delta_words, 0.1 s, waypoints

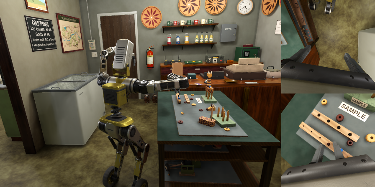R 349 535 1668, 38 87 32, 65 0 -76, 31. L -131 266 1908, 0 100 0, -86 0 52, 110. Base. Camera 635, -1 30 95, 100 5 0

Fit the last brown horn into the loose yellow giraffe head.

R down 2 tipaway 0 B500500500
